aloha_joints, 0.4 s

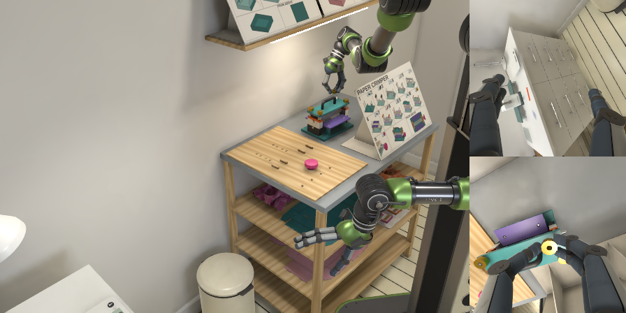R joints 95 35 57 35 -106 72, 83 -790 165, -4 -1 -100, -95 -32 4, 17, tips 0 -17 145, 12 17 146, -12 17 147. L joints -5 -26 121 0 -85 0, 416 191 139, 76 -7 -64, -64 6 -76, 126, tips 0 75 145, 12 -74 147, -12 -74 147. Torso joints 778. Base. Camera 677 1037 996, -6 -85 -52, -99 10 -6
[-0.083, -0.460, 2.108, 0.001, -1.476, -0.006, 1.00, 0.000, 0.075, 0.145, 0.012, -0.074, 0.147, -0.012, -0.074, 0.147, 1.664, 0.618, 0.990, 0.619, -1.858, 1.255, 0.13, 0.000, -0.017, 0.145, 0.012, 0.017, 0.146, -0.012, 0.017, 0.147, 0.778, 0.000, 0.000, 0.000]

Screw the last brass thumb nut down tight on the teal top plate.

[-0.082, -0.459, 2.108, 0.001, -1.476, -0.006, 1.00, 0.000, 0.075, 0.145, 0.012, -0.074, 0.147, -0.012, -0.074, 0.147, 1.686, 0.641, 0.931, 0.598, -1.848, 1.195, 0.01, 0.000, -0.010, 0.142, 0.012, 0.012, 0.145, -0.012, 0.010, 0.145, 0.778, 0.000, 0.000, 0.000]
